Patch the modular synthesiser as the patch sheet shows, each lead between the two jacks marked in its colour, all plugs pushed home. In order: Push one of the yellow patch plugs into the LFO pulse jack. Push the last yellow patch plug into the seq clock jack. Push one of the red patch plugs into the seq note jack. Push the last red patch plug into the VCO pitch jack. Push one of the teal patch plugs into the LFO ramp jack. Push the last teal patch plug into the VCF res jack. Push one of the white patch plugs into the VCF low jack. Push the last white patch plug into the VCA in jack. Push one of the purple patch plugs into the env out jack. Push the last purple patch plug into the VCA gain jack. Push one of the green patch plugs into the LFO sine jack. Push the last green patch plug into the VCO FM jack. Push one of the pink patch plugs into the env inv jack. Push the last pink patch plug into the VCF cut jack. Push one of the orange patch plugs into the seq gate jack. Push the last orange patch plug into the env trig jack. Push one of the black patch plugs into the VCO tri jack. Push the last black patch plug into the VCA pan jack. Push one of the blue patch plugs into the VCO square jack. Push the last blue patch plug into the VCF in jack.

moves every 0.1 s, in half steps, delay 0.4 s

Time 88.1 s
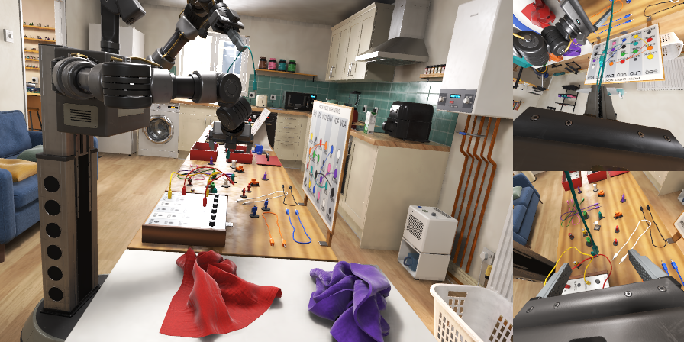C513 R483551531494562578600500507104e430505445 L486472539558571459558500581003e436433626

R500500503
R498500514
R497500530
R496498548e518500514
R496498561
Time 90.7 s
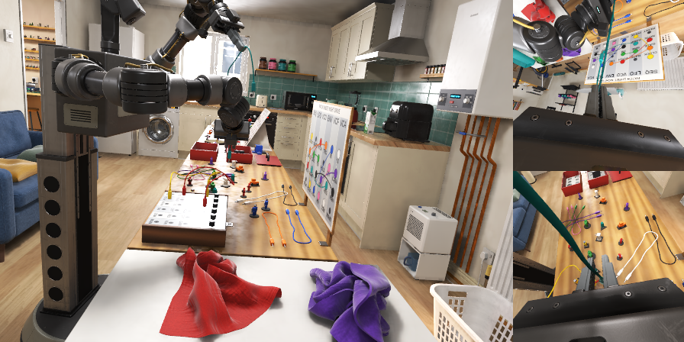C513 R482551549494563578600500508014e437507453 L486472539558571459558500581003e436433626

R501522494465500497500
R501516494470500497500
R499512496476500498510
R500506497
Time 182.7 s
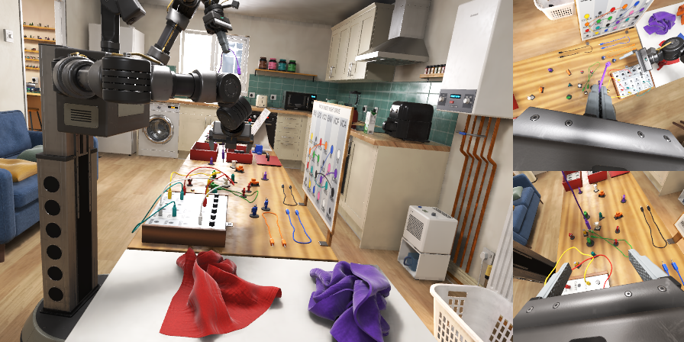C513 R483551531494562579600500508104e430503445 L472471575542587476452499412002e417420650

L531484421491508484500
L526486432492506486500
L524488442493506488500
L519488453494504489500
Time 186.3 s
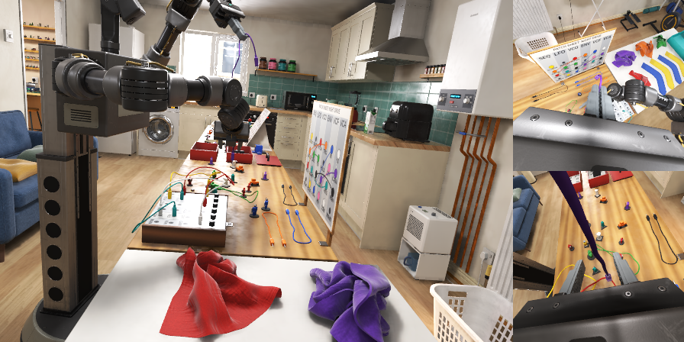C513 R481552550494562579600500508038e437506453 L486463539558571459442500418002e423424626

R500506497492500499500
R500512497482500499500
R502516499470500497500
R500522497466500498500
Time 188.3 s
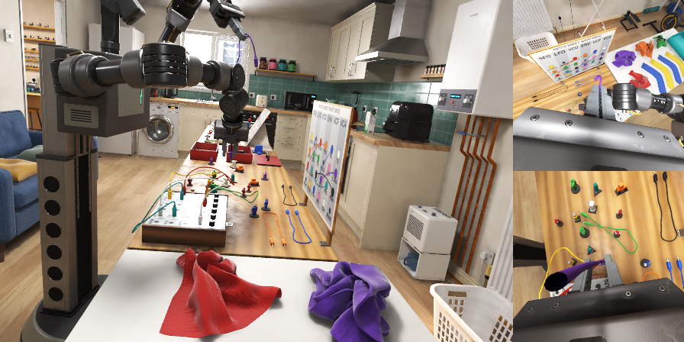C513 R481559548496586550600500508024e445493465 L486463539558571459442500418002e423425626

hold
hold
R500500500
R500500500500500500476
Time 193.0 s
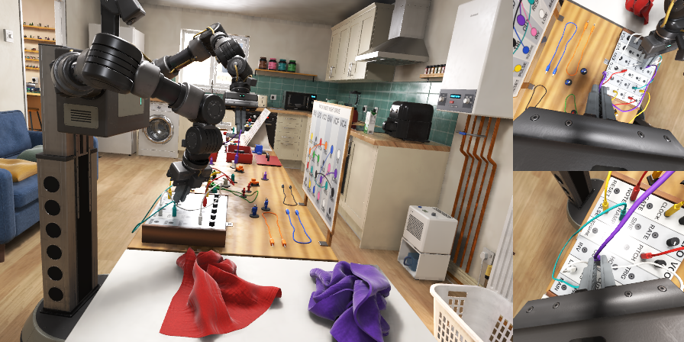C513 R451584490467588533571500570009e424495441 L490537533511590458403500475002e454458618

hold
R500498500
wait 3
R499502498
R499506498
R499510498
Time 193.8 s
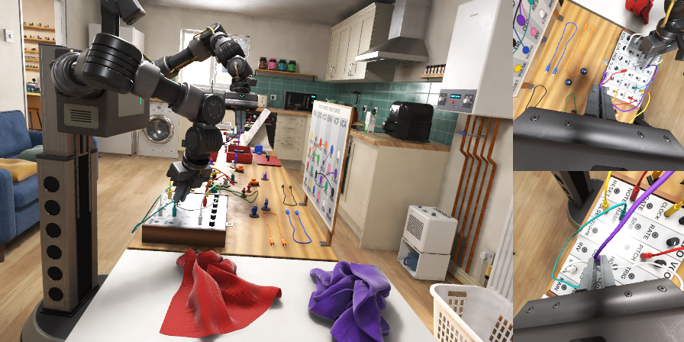C513 R451584490467588533571500570009e424495441 L490537533511590458403500475002e454458618

R500510500
R500512500
R500514500
R500516500
R500518500
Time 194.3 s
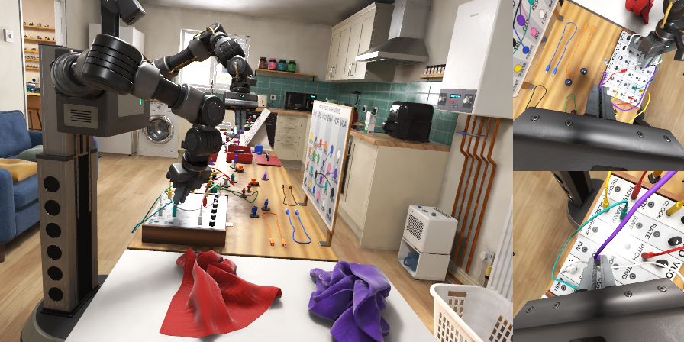C513 R451585489467588534571500570009e424496441 L490537533511590458403500475002e454458618

R502522499
R500526497
R499524498
R499526498e504508505
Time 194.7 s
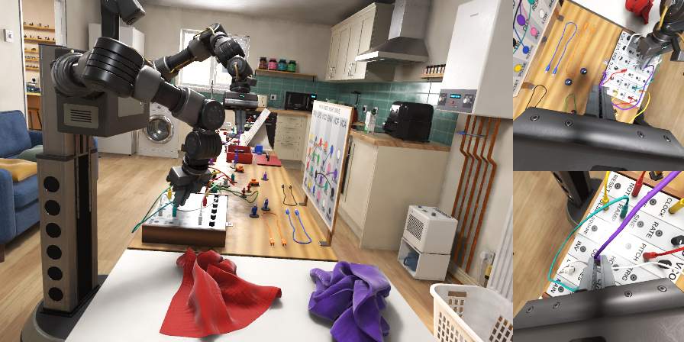C513 R451587490467588534571500570009e424498441 L490537533511590458403500475002e454458618

Re504504505
R499516498
R499508498
R499498498
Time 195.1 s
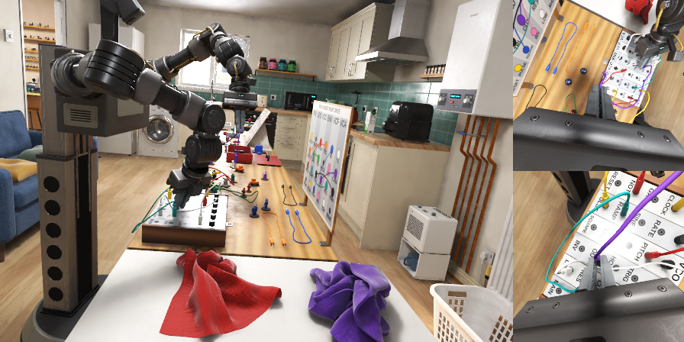C513 R451589490467588534571500570009e425499441 L490537533511590458403500475002e454458618

R499496498
hold
hold
hold
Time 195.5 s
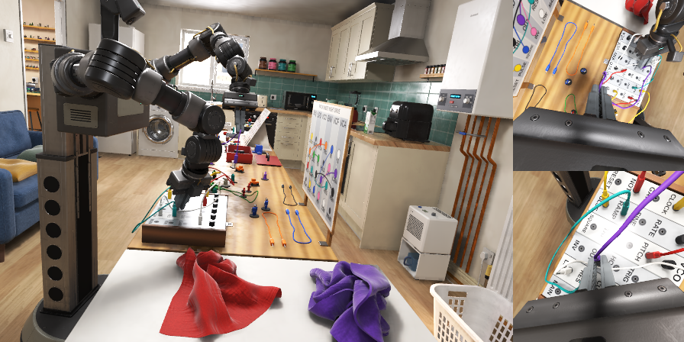C513 R451589490467588534571500570009e425498441 L490537533511590458403500475002e454458618

hold
R500496497501500502510
hold
hold
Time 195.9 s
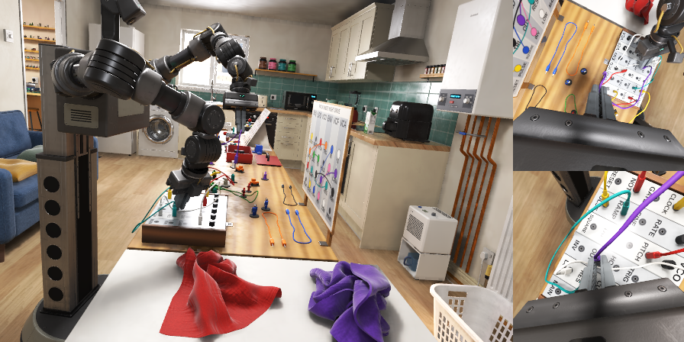C513 R451589490467588534571500570009e425498441 L490537533511590458403500475002e454458618

hold
R500498500
R505486496
R511470492
R518452484
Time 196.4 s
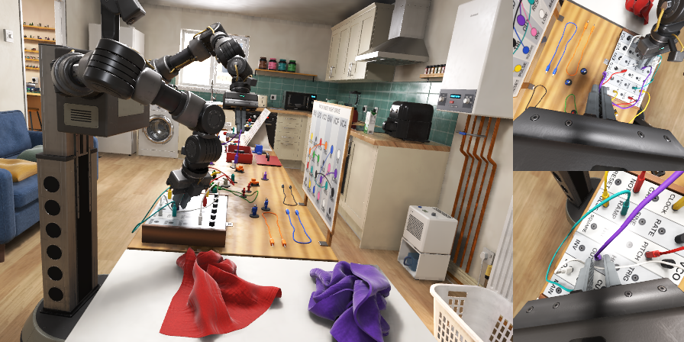C513 R451589489467588534572500570019e425498441 L490537533511590458403500475002e454458618

R520438480
R523422477
R527412482e501440514
R545414503500512500500e515438529
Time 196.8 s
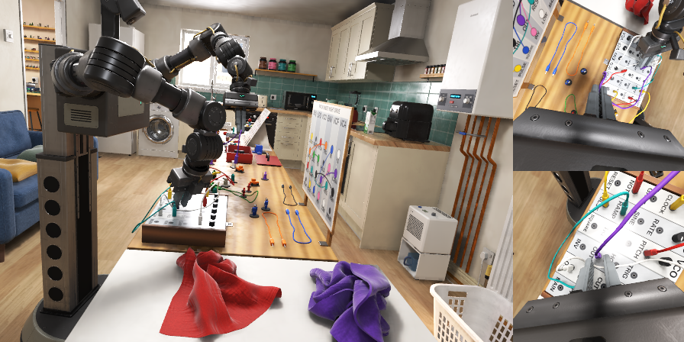C513 R453585488467588534572500570019e425495441 L490537533511590458403500475002e454458618

R569424531500524500506e526450538
R585446559501536502500e537476542
R592466575501540502513
R593478580502542503500
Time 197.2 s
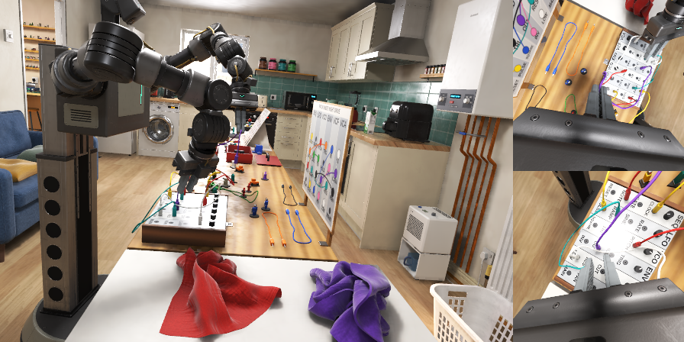C513 R457570484467588534572500570019e425485444 L490537533511590459403500475002e454458618

R588482576503540500506 L500500500
R577484565503536500500
R561486554502530499506
R546490541502522499500
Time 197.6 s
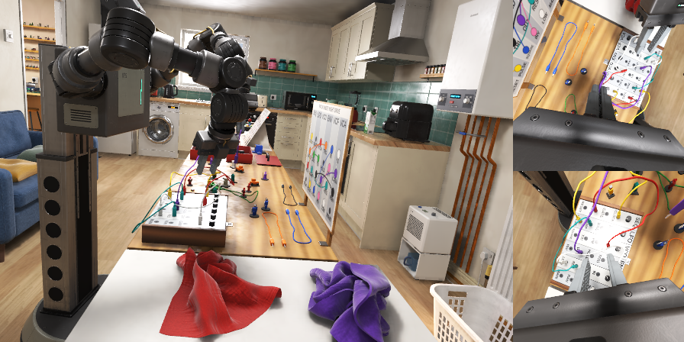C513 R474560496475588541586500551032e432482452 L490537533511590458403500475002e454458618

R533492530502516499500
R519496515
R509498506500504500500
R500500500
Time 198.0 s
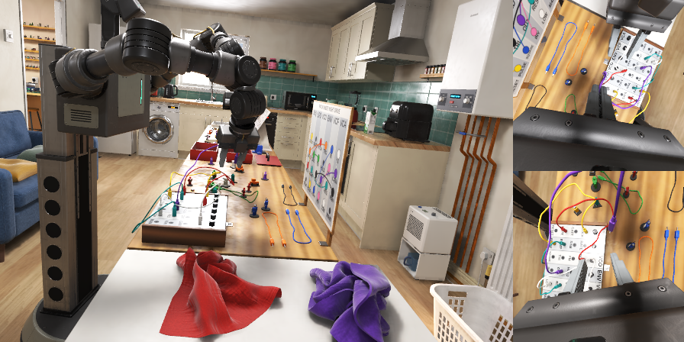C513 R488557508485587547595500531044e438484458 L490537533511590458403500475002e454458618

hold
hold
hold
R496500515496500501496
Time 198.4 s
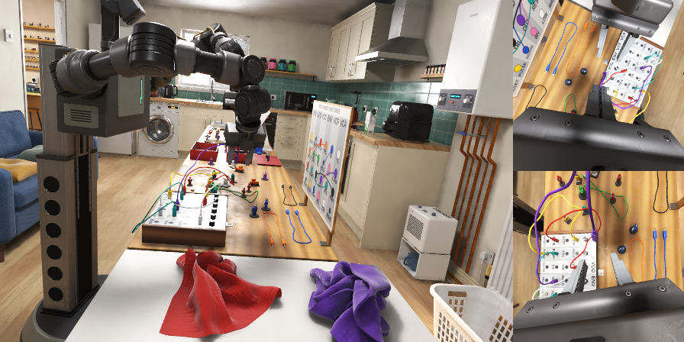C513 R491557510487587548597500525044e439485459 L490537533511590458403500475002e454458618

R495502529491500502491
R491502544487500502500
R489502548485500504495
R488500544487500502500
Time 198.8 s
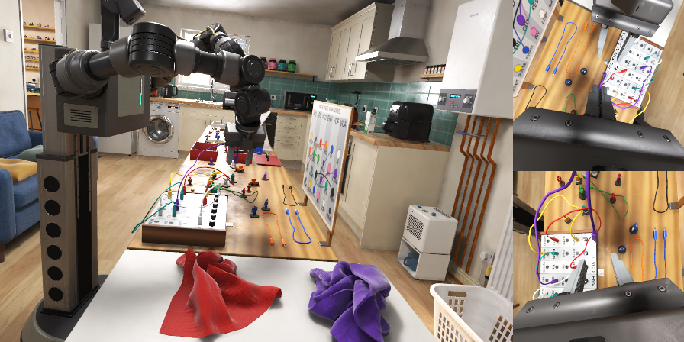C513 R491557510487587548597500525044e439485459 L490537533511590458403500475002e454458618

R491500534490500503500
R496500518
hold
R500500500
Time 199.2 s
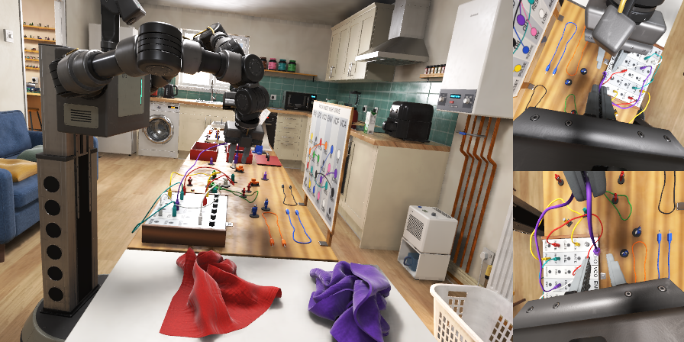C513 R489557519485591540597505525030e443483465 L490537533511590458403500475002e454458618

hold
R498500501500498500470
hold
R500500500500500500500
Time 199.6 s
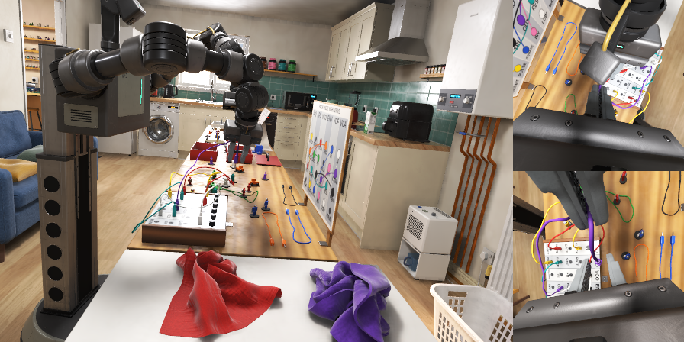C513 R489557522485591538597506525030e444483467 L490537533511590458403500475002e454458618

hold
hold
hold
hold
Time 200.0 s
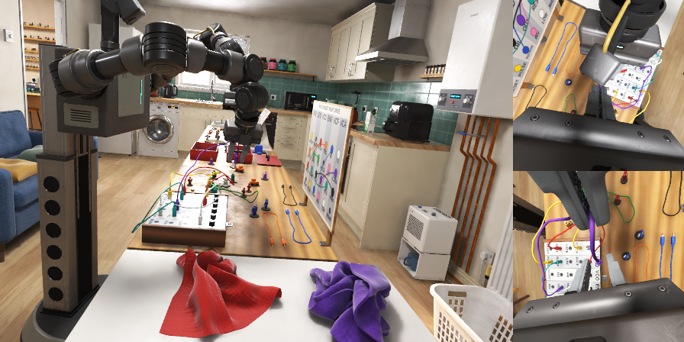C513 R489557522484591537597506525016e444483467 L490537533511590458403500475002e454458618

hold
hold
hold
L500500500502500499524
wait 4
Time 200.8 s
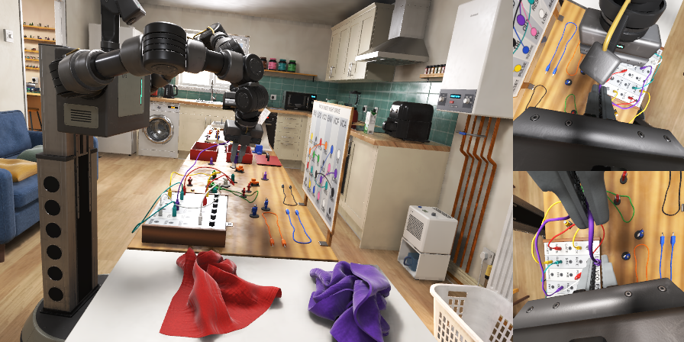C513 R489557522485591538597506525013e444483467 L490537533511590459403500475002e454458618

hold
R495500494 L498492504
R490500480502498499500 L496478511
R481502462504496499500 L497464522501496502500
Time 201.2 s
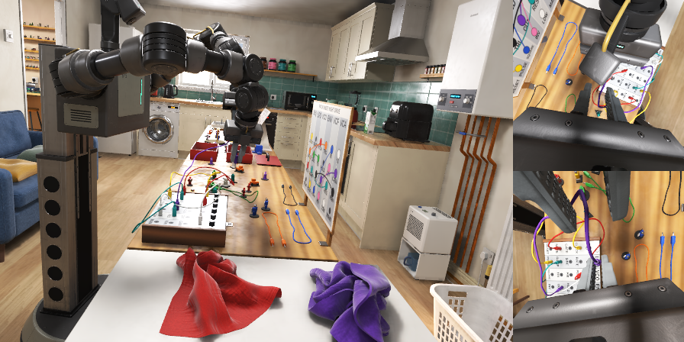C513 R489557522485591538597506525013e444483467 L490537533511591459403500475026e454458618

R472502446506494501500 L501460537504488502500
R462504431506494501500e460498445 L513486553511474504500e488474517
R456504415508492501500e450498438 L526532568519456508500e497494500
R452506404510492500500e445502434 L538572577524444512500
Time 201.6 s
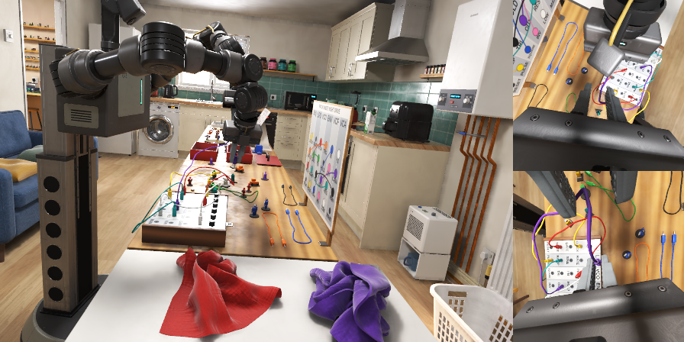C513 R487558518485591538596505526013e442483464 L490533535511591459403500474026e453455620

R447510394511490502500e440506435 L543590580524436515500
R447510394508490501500 L542594579523436517500
R446508396508490501500 L539596578522438519500
R449508403508492501500 L533598573516444518500
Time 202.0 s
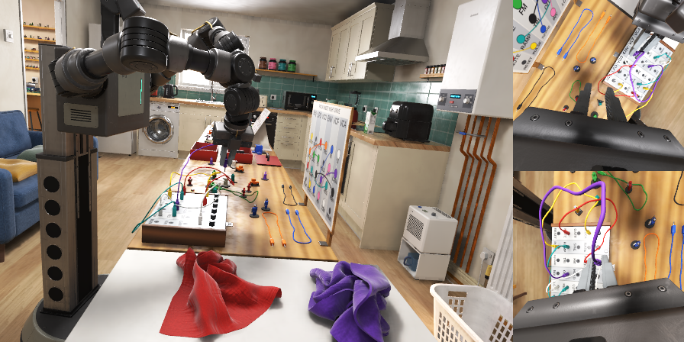C513 R479558503482589542595504531013e433484452 L494537547515595472413500451026e453454621

R454516409508492501500 L527604562512452516500
R459526423507492502500 L523608553511460514500e536590498
R468536439504494502500 L517608542508468511500
R478538454504496502500 L514598535506474511500
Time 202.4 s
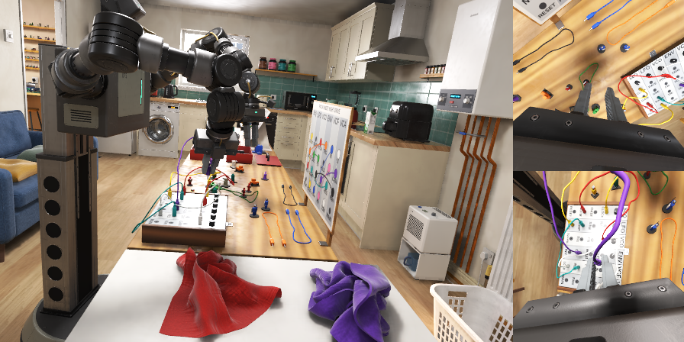C513 R470560485480586546593502536013e424484444 L501553560512599490436500423026e457462618

R483532468 L509584528503480508500e521578501
R488520481 L507564522504486505500
R494510492500498500500 L503548518502490503500
L503530510501494502500
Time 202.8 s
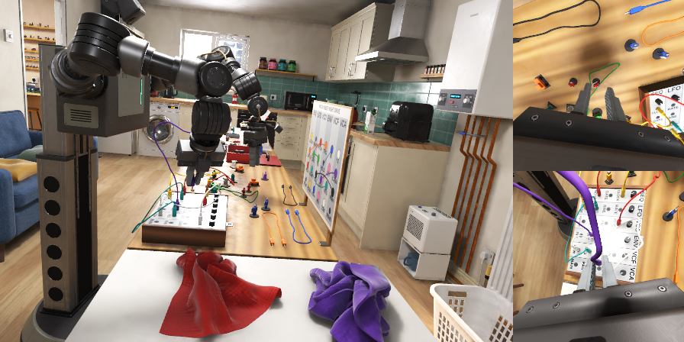C513 R463566470477584550591501541013e418487438 L505576570503600498460500408026e464482617

hold
L501502502500498500500
hold
hold
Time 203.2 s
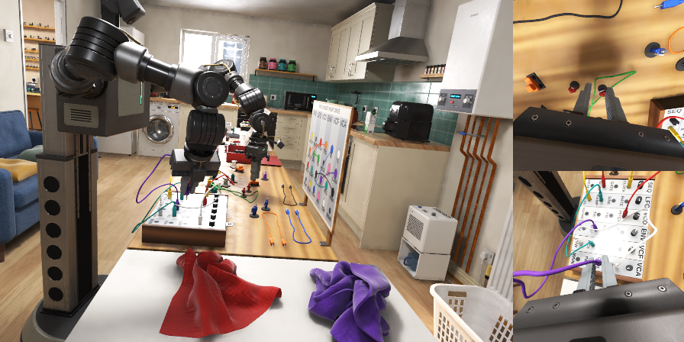C513 R461569468476583550591501542013e418489438 L506586574500600500468500405026e467492617

hold
hold
hold
hold
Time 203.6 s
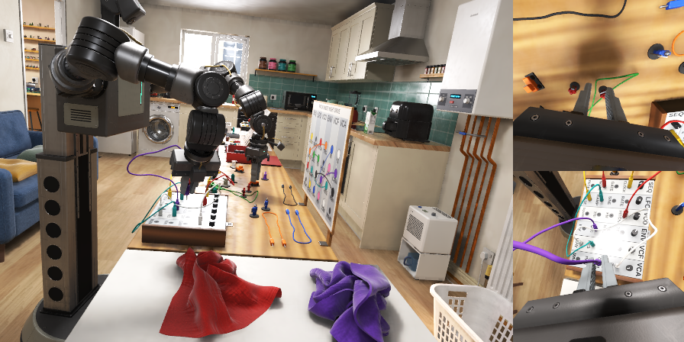C513 R461569468476583550591501542013e418489438 L506586574500600500468500405026e467492617

hold
hold
hold
hold
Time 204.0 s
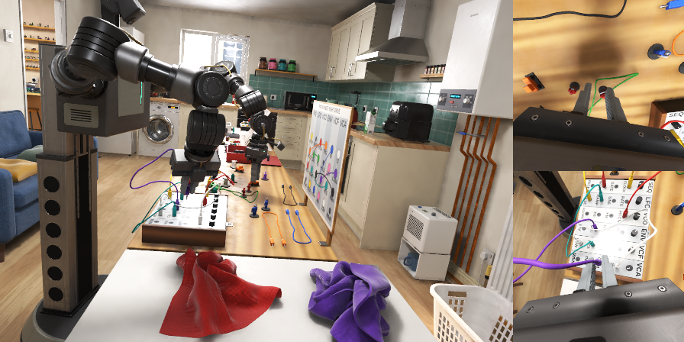C513 R461569468476583550591501542013e418489438 L506586574500600500468500405026e467492617

hold
R501516502
R501534502
R498554501499500498500
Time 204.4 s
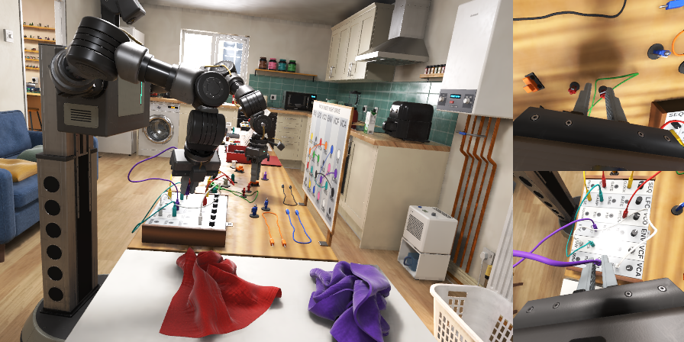C513 R461569468476583550591501542013e418489438 L506586574500600500468500405026e467492617

R498562501
R498556501
R500540500
R501520502
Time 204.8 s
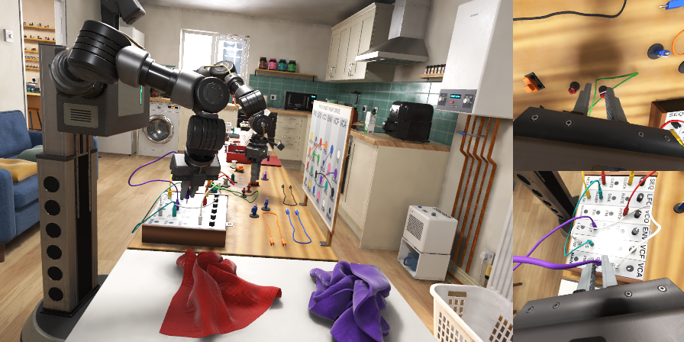C513 R461573468476583550591501542013e419490438 L506586574500600500468500405026e467492617

R500510500
hold
R500500500
hold
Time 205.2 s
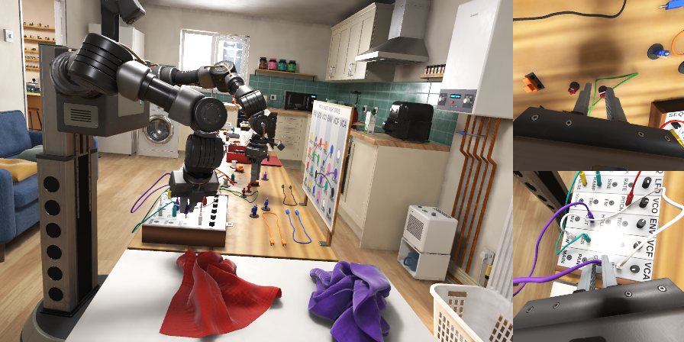C513 R461583468476583550591501542012e420497437 L506586574500600500468500405026e467492617

hold
hold
hold
hold
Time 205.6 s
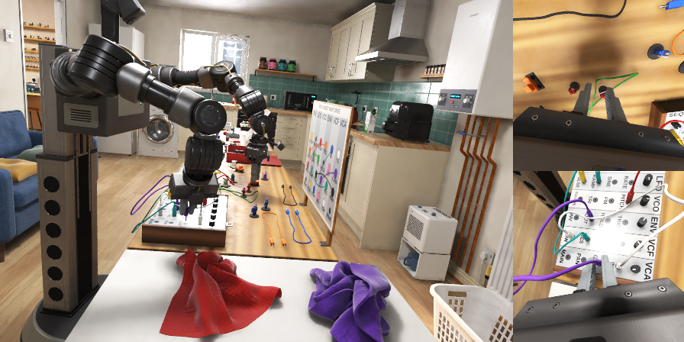C513 R461584468476584550591501542012e420497437 L506586574500600500468500405026e467492617

hold
hold
R498502501
R497506500
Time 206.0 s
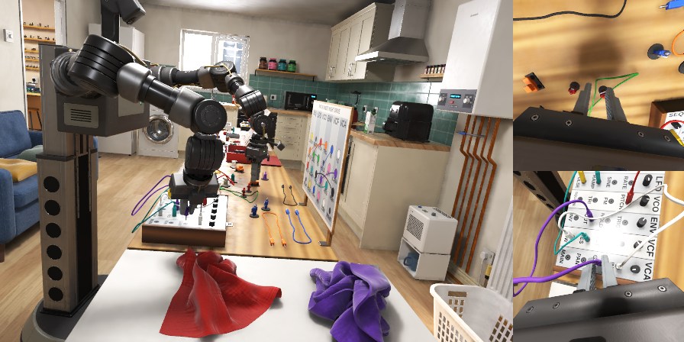C513 R461584468476584550591501542012e420497437 L506586574500600500468500405026e467492617

R497510500
R500512500
R500514500
R500514500 L500502500500500500496
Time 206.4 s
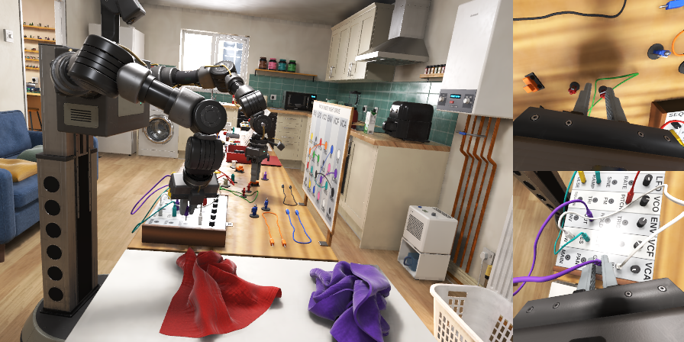C513 R461584468476584550591501542012e420497437 L506586574500600500468500405026e467492617

R500516500 L497514500
R500518500 L497530500
R500522500 L496546498
R500524500 L499554498
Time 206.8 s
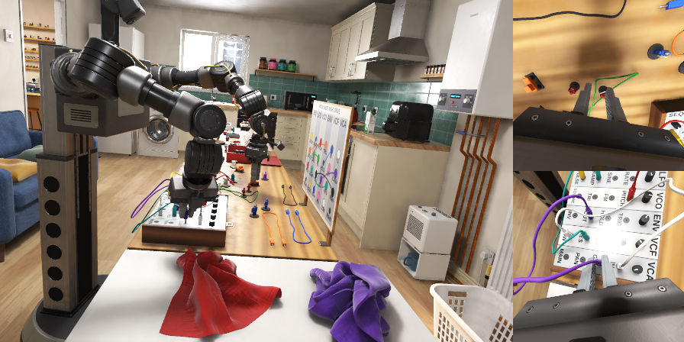C513 R461587468476583550591501542013e420499438 L506586574500600500468500405026e467492617

R500524500 L499554498e502548496
R499526498e501506502 L500546500e504544499
L502538499
R499516498 L502530499
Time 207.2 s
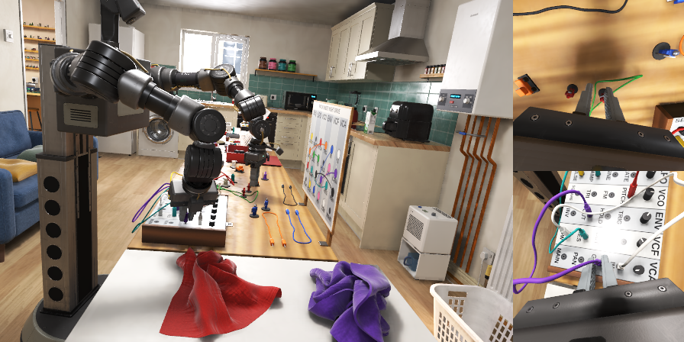C513 R461588468476583550591500542012e421500438 L505594574500600500468500405022e467497616

R499508498 L503520498
R499500498
R500498500
hold
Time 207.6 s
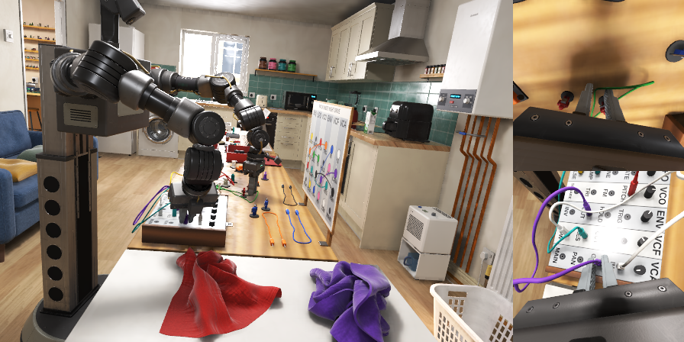C513 R461589468477583550591500542012e421500438 L505601574500600500468500405022e467505615

hold
L498500501500500500478
hold
hold
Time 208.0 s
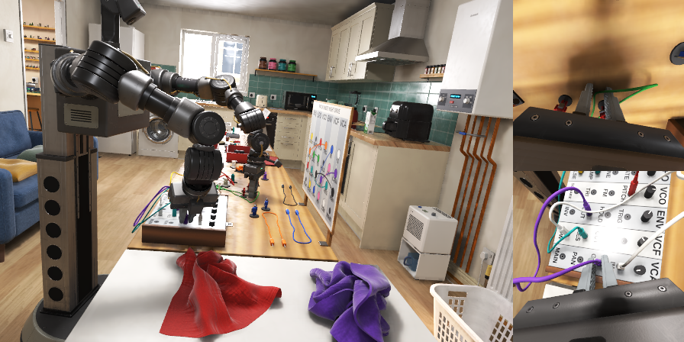C513 R461589468476583550591501542012e421500438 L506603574500600500468500405022e467505615

hold
hold
hold
hold
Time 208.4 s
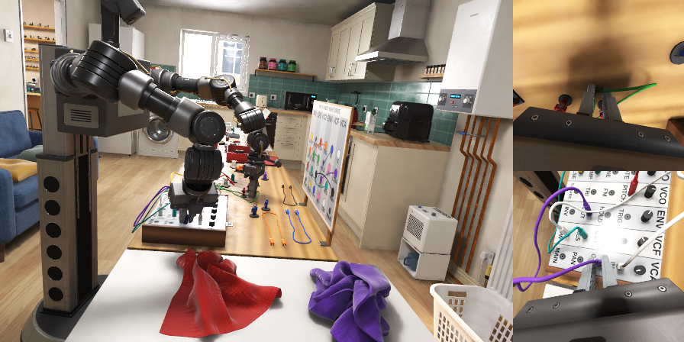C513 R461589468476583550591501542012e421500438 L505603574500600500468500405003e467505615

hold
hold
hold
R500496500
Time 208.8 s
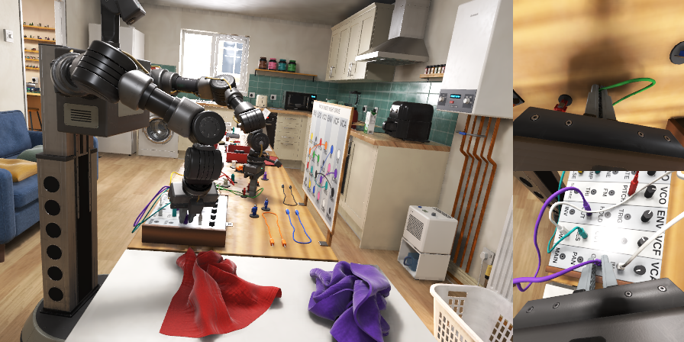C513 R461589468476583550591501542012e421500438 L505603574500600500468500405003e467505615

hold
hold
hold
hold
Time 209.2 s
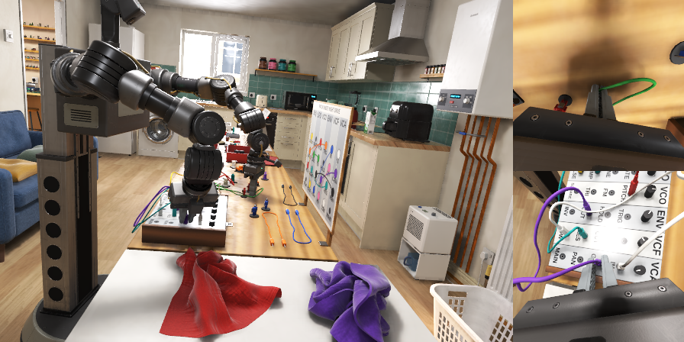C513 R461589468476583550591501542012e421500438 L505603574500600500468500405003e467505615

hold
hold
hold
hold
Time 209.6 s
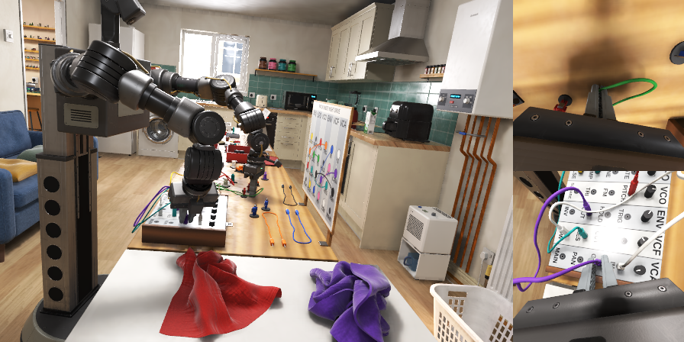C513 R461589468476583550591501542012e421500438 L505603574500600500468500405003e467505615

R500496500500500500510
R500496500500500500507
hold
hold
